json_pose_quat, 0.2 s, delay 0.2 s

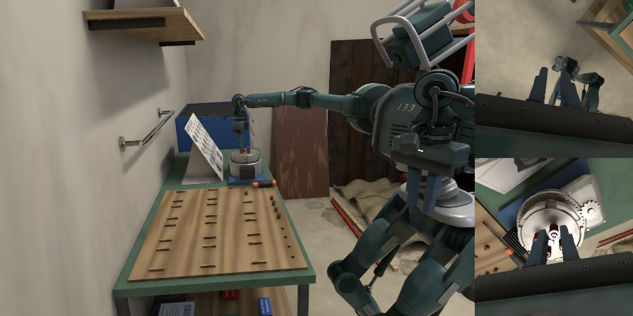R 486 -568 150, 0 1 -100, -38 -93 -1, 21. L 298 362 266, -1 0 -100, 30 -95 -1, 21. Base. Camera 703 823 536, -13 -94 -30, -99 16 -5
{"right": {"position": [0.486, -0.568, 0.150], "rotation": [0.004, -0.981, 0.193, 0.003], "gripper": 0.021}, "left": {"position": [0.298, 0.362, 0.266], "rotation": [0.002, -0.988, -0.152, 0.003], "gripper": 0.021}, "base": [0.000, 0.000, 0.000]}

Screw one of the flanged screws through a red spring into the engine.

{"right": {"rotation": [0.003, -0.903, 0.430, 0.002], "gripper": 0.011}, "left": {"position": [0.298, 0.361, 0.266]}}
